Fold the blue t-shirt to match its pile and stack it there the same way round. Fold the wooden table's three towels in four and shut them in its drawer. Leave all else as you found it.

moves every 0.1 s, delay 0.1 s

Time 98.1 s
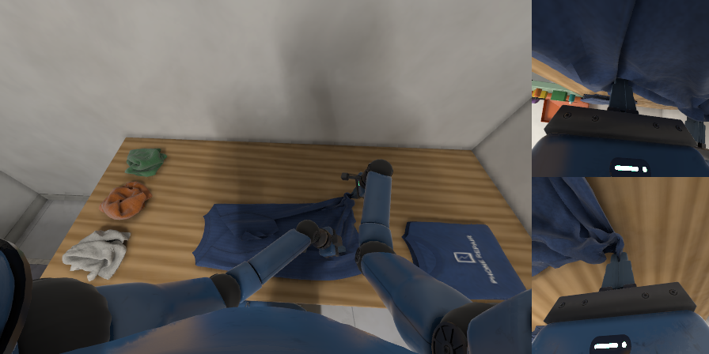C554 R595708369500599515509485599004e568645285 L572714313568573497505499600000e470652267 E503554

R500503501501500500540
R500500501501500500540
R501500500500500500540
R501500500500500500540
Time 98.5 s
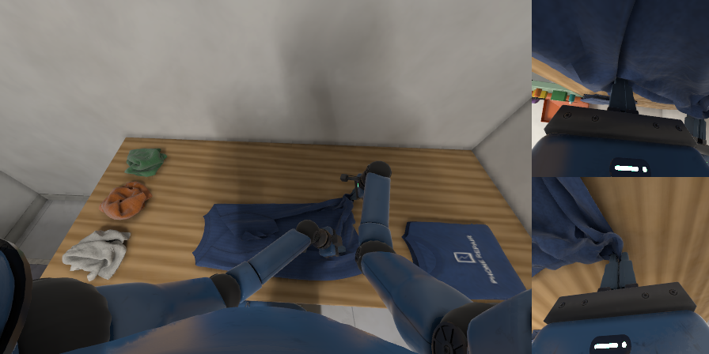C554 R595709369500599515509485598013e568645286 L572714313568573497505499600000e470652267 E503554

R500500500500500500529
hold
hold
hold
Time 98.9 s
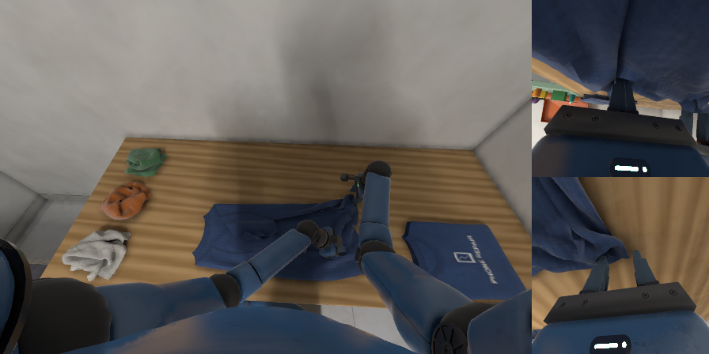C554 R595709369500599515509485598049e568645286 L572714313568573497505499600000e470652267 E503554

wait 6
R501500500
R504498501
R508494503
R513489504
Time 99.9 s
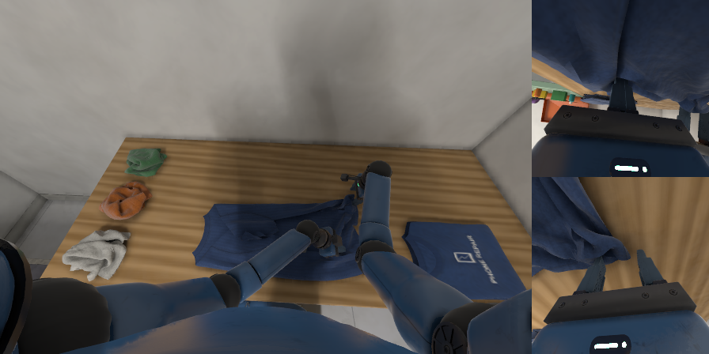C554 R595709370500599515509485598057e568645286 L572714313568573497505499600000e470652267 E503554

R517486503
R519484502
R518484500501500500500
R518484499503500500500
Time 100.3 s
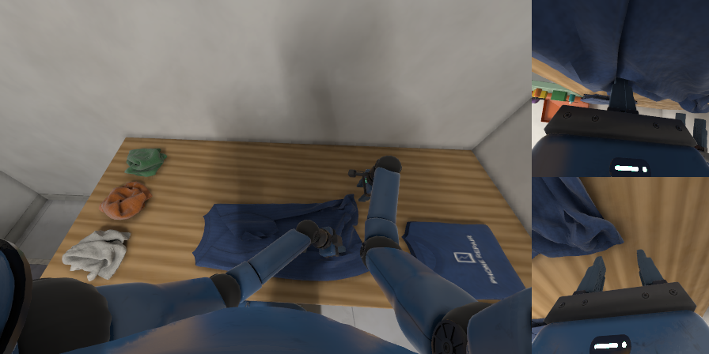C554 R602703371500599515509485598057e571643288 L572714313568573497505499600000e470652267 E503554

R517484498503500500500
R517483498504500499500
R517483498505500499500
R513488496504501500500
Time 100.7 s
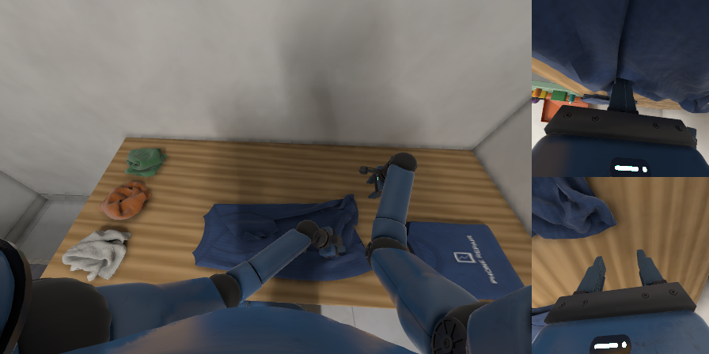C554 R609696370501598520509480598057e574643287 L572714313568573497505499600000e470652267 E503554

R509492497503500500500
R505496499
hold
hold
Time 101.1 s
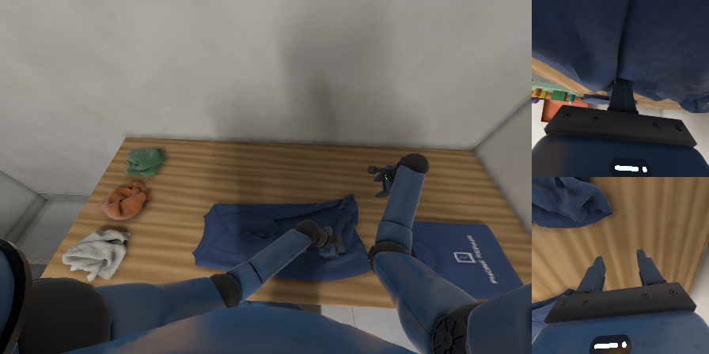C554 R614691369501597525509475597057e575644285 L572714313568573497505499600000e470652267 E503554

hold
R495501500499499500500
R489502501497499500497
R483503502495498500500
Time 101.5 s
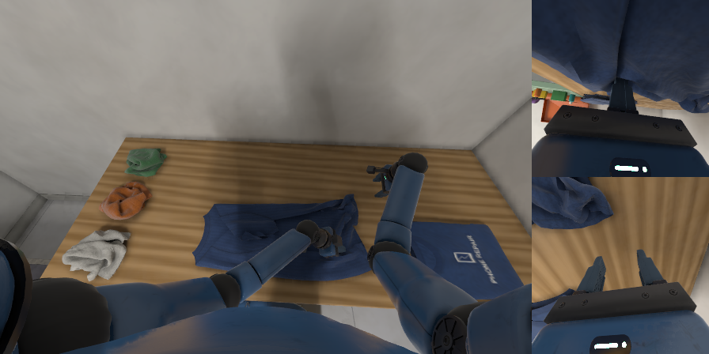C554 R612692369501597524508476597057e575644285 L572714313568573497505499600000e470652267 E503554

R479504502494497500500
R477506502494496500500
R477508502494496500496
R480509502494497500500
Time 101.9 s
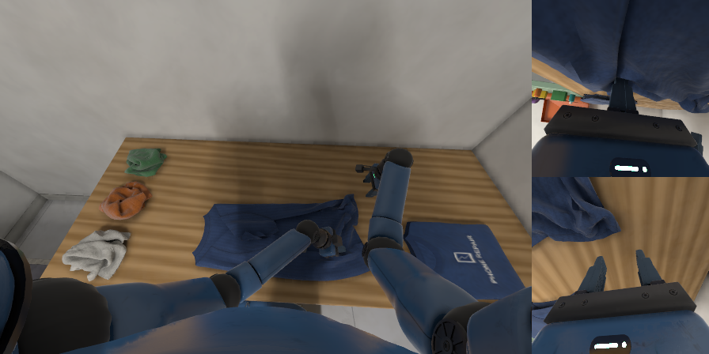C554 R603694370500599515503485599050e572643287 L572714313568573497505499600000e470652267 E503554

R483510502494497500500
R487511502495498500500
R491513502496499500500
R495514501497499501500
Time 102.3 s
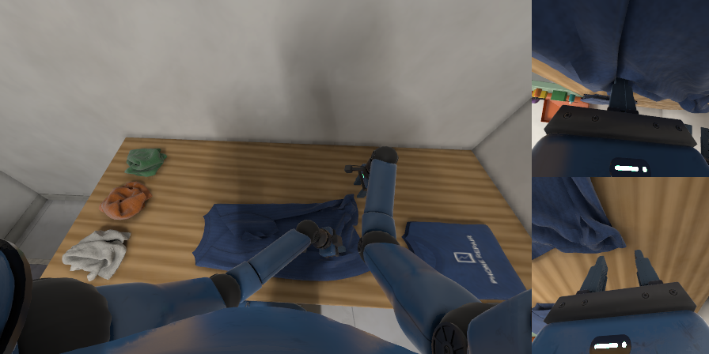C554 R596698370500600507500493600050e570642291 L572714313568573497505499600000e470652267 E503554

R498514501497500501497
R499517501497500500500
R499519501498500500500
R500520501498500500500
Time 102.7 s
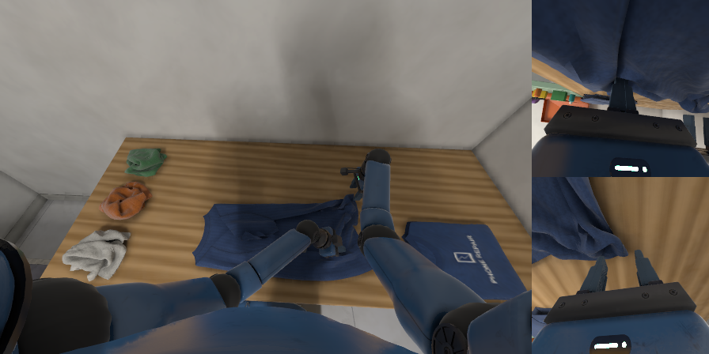C554 R594706371500600502499498600050e570639294 L572714313568573497505499600000e470652267 E503554

R500520501
R500517501
R500512500500500500500
R500506500
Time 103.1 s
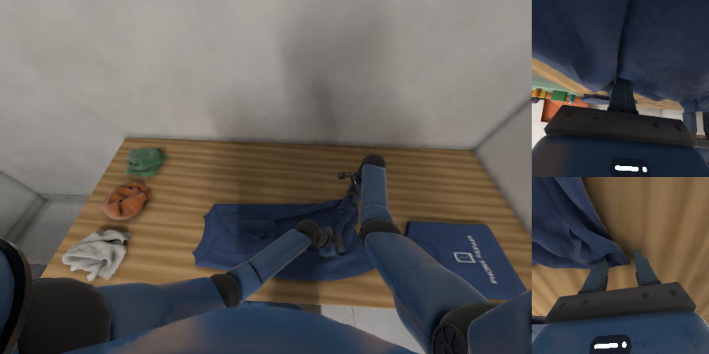C554 R594713371500600500499500600047e570637297 L572714313568573497505499600000e470652267 E503554

R500502500
hold
hold
hold
R500500500500500500491
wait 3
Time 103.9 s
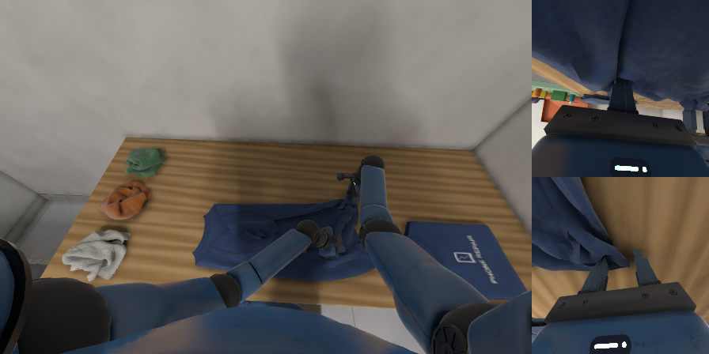C554 R594714371500600500499500600047e570637297 L572714313568573497505499600000e470652267 E503554

hold
hold
R501500500500500500490
hold
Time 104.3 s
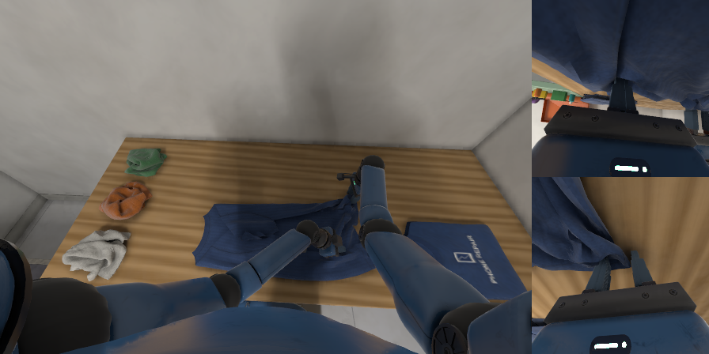C554 R594714371500600500499500600031e570637297 L572714313568573497505499600000e470652267 E503554

hold
hold
R500500500500500500490
hold
hold
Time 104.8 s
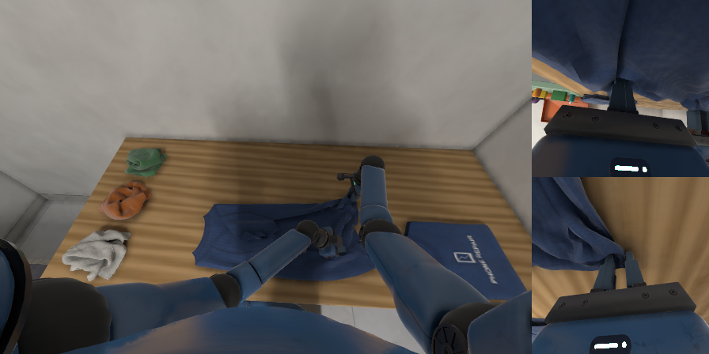C554 R594714371500600500499500600018e570637297 L572714313568573497505499600000e470652267 E503554

hold
R500501501500500500492
hold
hold
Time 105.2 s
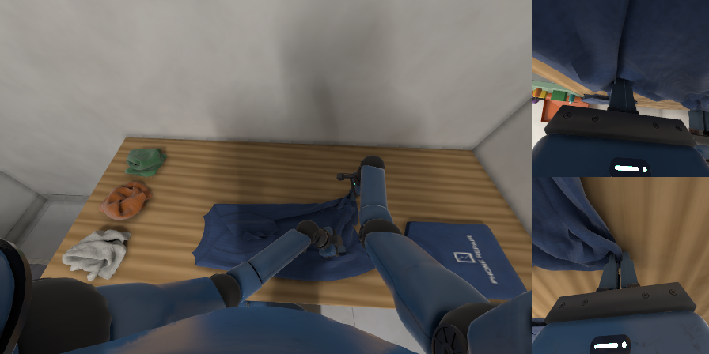C554 R594714371500600500499500600010e570637297 L572714313568573497505499600000e470652267 E503554

hold
hold
hold
R501500500
hold
hold
hold
R500500500
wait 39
R500500500500500500495
R500500500500500500495
R501500500500500501495
hold
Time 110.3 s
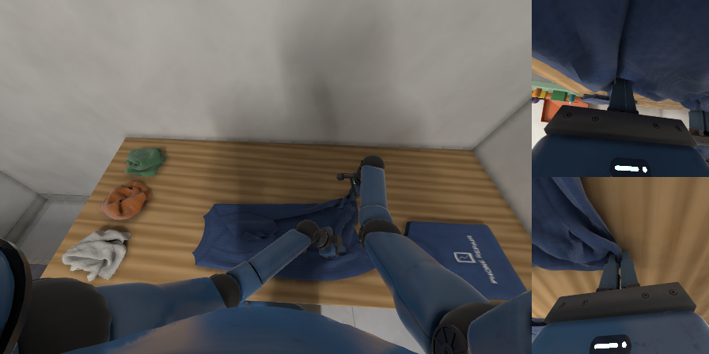C554 R594714371500600500499500600008e570637297 L572714313568573497505499600000e470652267 E503554

hold
R500501500
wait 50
R501498501501500499500
R502495502503500499500
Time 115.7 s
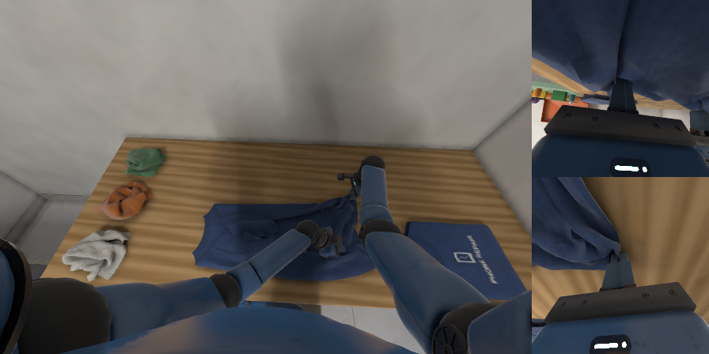C554 R594714371499600500499500600003e570637297 L572714313568573497505499600000e470652267 E503554

R502492503506500500500
R504490504507500500500
R505491504507500500500
R505492505507500500500
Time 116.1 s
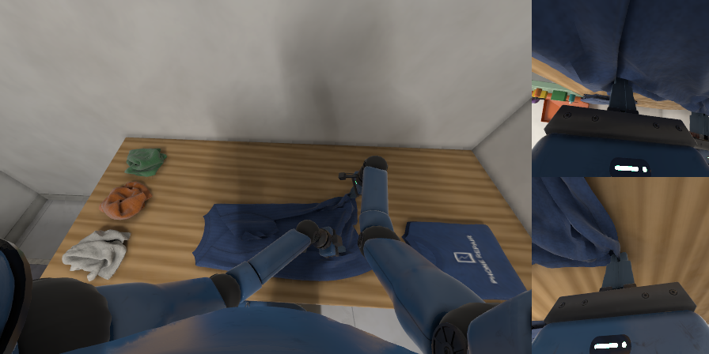C554 R595711372500600508499492600003e570640293 L572714313568573497505499600000e470652267 E503554

R505494506506500500500
R505494507506500499500
R505497506504500499500
R504499505503500500500
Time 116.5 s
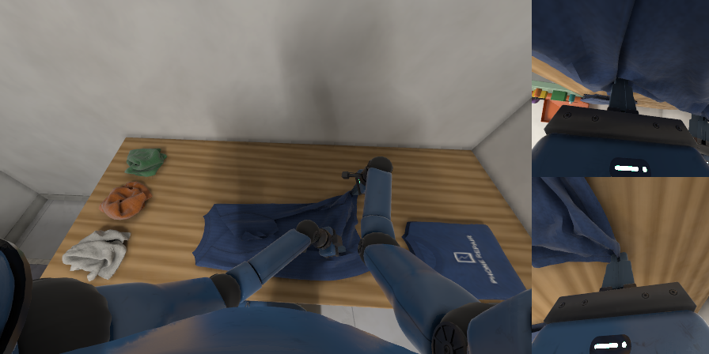C554 R597708375501598518499482598003e570642290 L572714313568573497505499600000e470652267 E503554

R502499504
hold
R501500501
hold
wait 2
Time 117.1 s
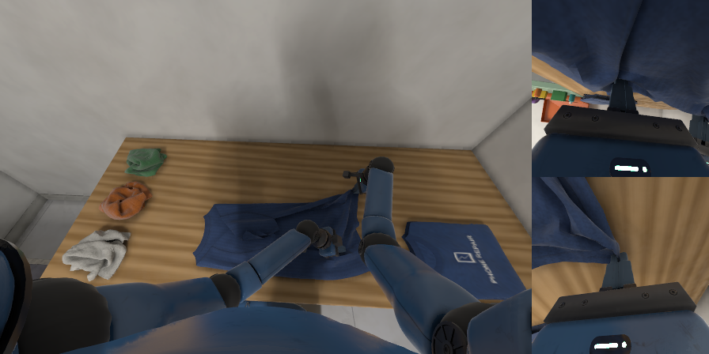C554 R598708376501598520499480598003e570642290 L572714313568573497505499600000e470652267 E503554

hold
L499503498
R501500500 L497498499
R501499499 L495491499499500503500
R501498498 L492481500500500504500
R501498498 L489476500500500504510
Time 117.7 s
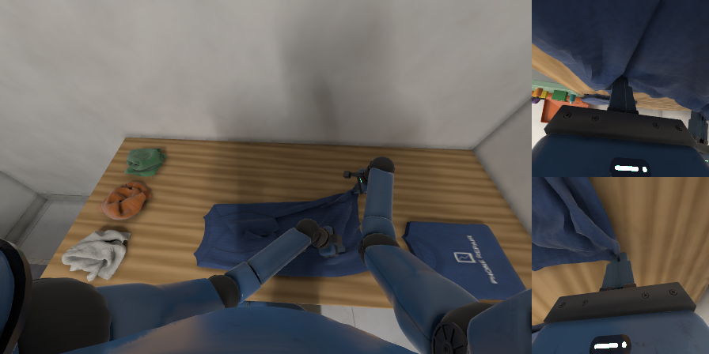C554 R598707375501598520499480598003e570642289 L570711313566575497505500600000e469652266 E503554

R501498498 L485478500500500504507
R502498499 L482480501500500505508
R503498500 L479482502500500506500
R503498501 L477483502500500506506
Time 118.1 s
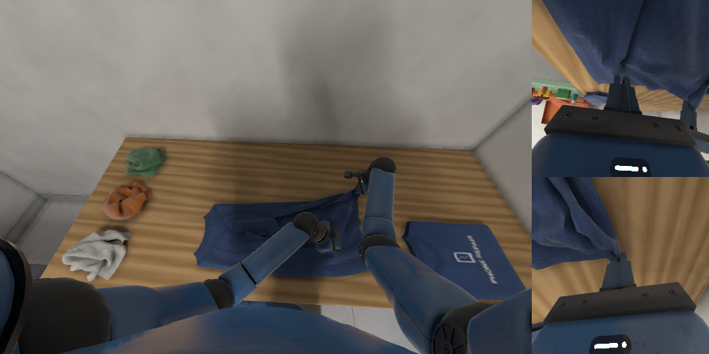C554 R599707375501598520499480598003e570643289 L563701313561579497505500600007e466654265 E503554

R503499500 L473485502500500506500
R503499500 L470486502500501506510
R504499500 L467487502500501506500
R504499501 L464490503501500506503
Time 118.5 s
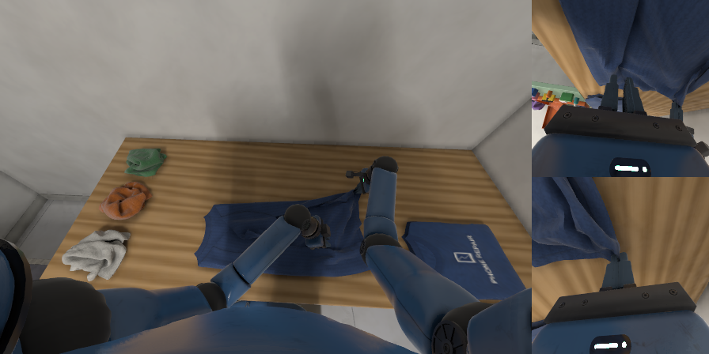C554 R600706375501598520499480598003e571642289 L550694314553585497506500600014e461655263 E503554

R504499501 L463493504501500506500
R504499501 L465496503500500506500
R504500501 L471498503500500506500
R503499500 L477499502500500504503
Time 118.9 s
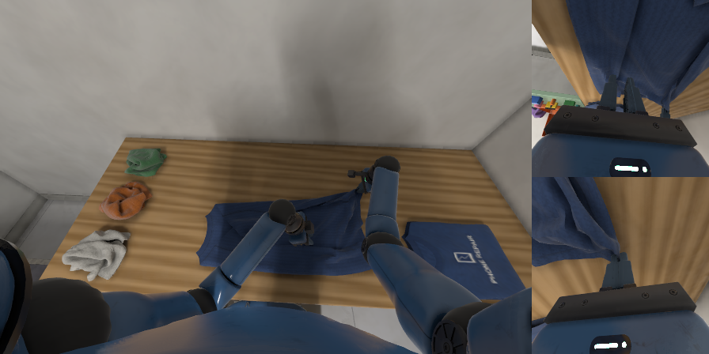C554 R602706375501598520499480598003e572641290 L535692316546589498506499600017e456657260 E503554

R502497498501500500500 L483499502500500503500
R501494495502500500500 L486499502501500503503
R500492491503500499500 L485498503502500503500
R500490488504500499500 L480498504502500504504
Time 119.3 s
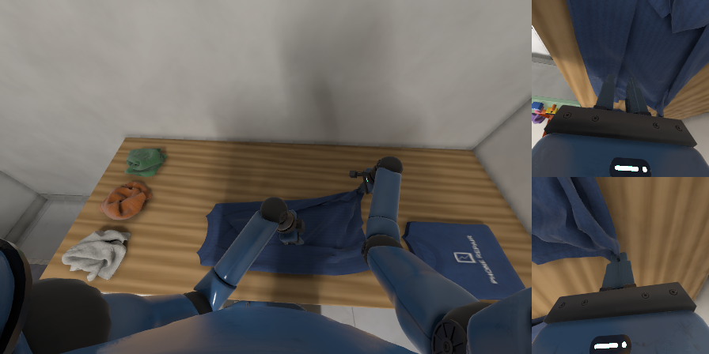C554 R603704374501598522499478598003e571642288 L527691317541591499506499600023e453657258 E503554

R500489486505500500500 L476498505502499505500
R500490484505500500500 L475498505503499505504
R500492482505500500500 L475499506503499505500
R501493480505500500500 L474499506503500505503
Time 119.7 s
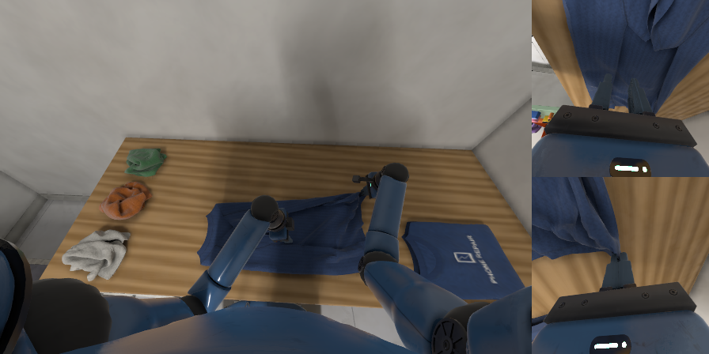C554 R603700368501596529499471596003e569648279 L517690319535594503505495600031e451657256 E503554

R500494478505500500500 L474499506503500505500
R499495476505500500500 L474500505503499505504
R499497475505500499500 L475500505503499505500
R499498476505500499500 L476500505502500505503
